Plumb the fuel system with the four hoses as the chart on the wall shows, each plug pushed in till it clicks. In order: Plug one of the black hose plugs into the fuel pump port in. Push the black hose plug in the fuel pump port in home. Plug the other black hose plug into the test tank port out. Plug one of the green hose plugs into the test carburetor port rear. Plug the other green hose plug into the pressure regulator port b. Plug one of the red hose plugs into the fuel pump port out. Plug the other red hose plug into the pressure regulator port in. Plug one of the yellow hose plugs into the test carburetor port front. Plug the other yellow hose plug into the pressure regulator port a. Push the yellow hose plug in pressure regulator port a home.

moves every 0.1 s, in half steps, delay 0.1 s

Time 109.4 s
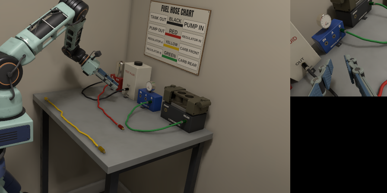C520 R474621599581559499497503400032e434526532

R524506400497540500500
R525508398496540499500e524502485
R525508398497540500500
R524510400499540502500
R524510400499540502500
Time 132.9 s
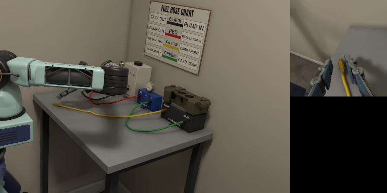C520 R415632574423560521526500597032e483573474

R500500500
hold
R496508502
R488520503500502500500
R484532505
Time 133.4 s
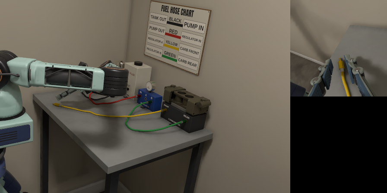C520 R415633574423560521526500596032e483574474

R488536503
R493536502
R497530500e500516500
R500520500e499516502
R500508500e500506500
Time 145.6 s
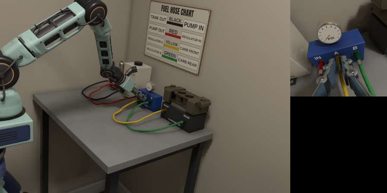C520 R511632600562560550563500422014e454523510

R514496508517500513500
R514498508521500516500
R514496508523500515500
R517496508523500515500
R518496509522500514500
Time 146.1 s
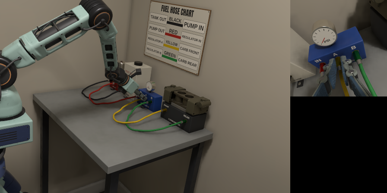C520 R512632600554560559562519424013e462525500

R517494511515502507500
hold
hold
R506496505
R498498499
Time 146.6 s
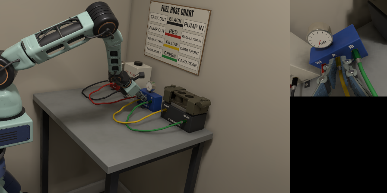C520 R512633600549559564560531426013e467529493

R497498498
R497498498
hold
hold
R497498498500500500521
hold
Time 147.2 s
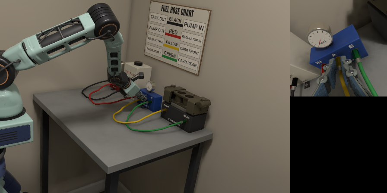C520 R512633600550557565560531426013e468530492

hold
hold
hold
hold
R496494495497500498500
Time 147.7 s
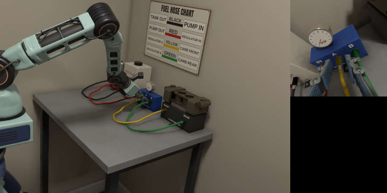C520 R512632599550557565560531426034e468530492

R487480487492500491500e469462517
R475466481487500485500
R464456472480500480500
R455448463479502479500
R444442457480502480500
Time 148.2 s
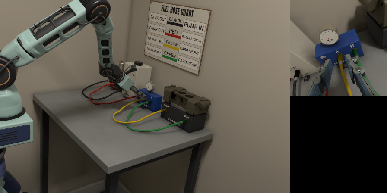C520 R506624594557558558563514424034e459519496

R438444452484502485500
R437444451489502491500
R440448454494502495500
R440450456
R447458464
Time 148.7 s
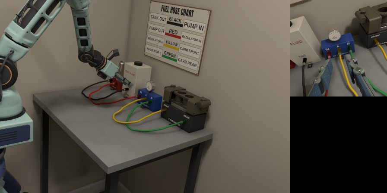C520 R489609582564557552563500422034e437500494

R459466471
R476480482
R490492493
hold
hold
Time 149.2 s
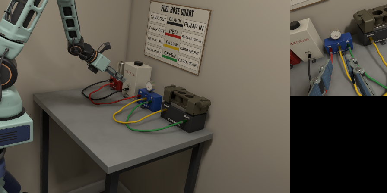C520 R481602577564557552563500422034e425492488

hold
hold
hold
hold
hold
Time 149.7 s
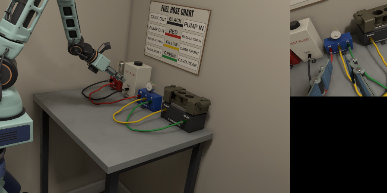C520 R481602577564557552563500422034e425492488

hold
hold
hold
hold
hold
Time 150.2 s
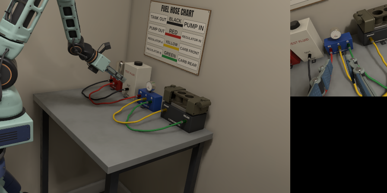C520 R481602577564557552563500422034e425492488

done
